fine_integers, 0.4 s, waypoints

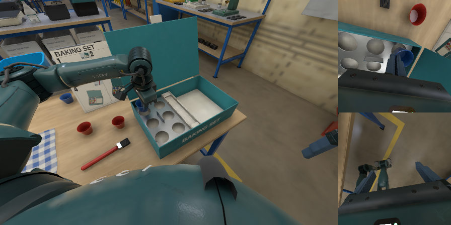R 321 -329 204, 1 0 -100, 0 -100 0, 110. L 428 219 126, 12 14 -98, 63 75 19, 4. Base. Head 16 49. Camera 105 22 499, 63 18 -75, 28 -96 0
32128,-32939,20386,-31392,28,-171,11000,42792,21881,12571,10502,28751,2703,360,0,0,0,2805,8507

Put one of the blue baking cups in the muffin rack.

32110,-32934,20420,-31388,32,-178,11000,43147,21985,11733,10501,28700,2697,381,-1,0,0,2815,8503
